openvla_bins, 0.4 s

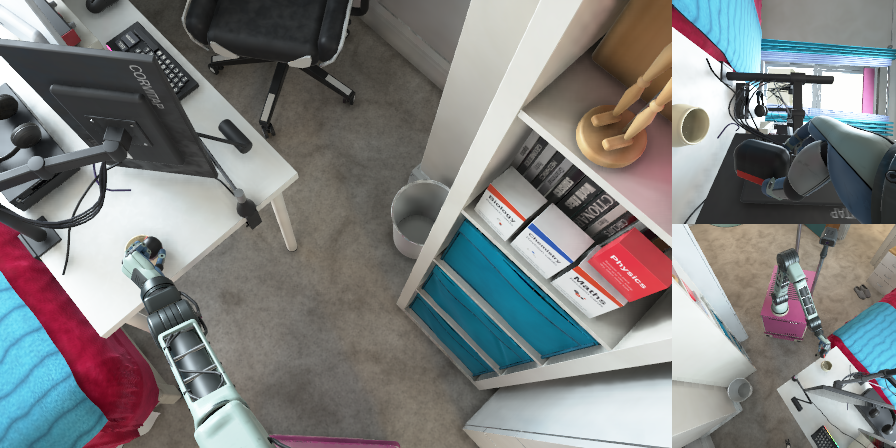R -391 53 1156, 4 -58 81, -92 -33 -20, 24, tips 13 13 105, 13 62 105, 5 38 52, -9 36 47, -18 35 43. Camera 2072, -2 -32 -95

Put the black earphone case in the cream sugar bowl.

86 133 170 132 148 102 30 128 128 128 128 128 128 128 128 128 128 128 128 128 128 128
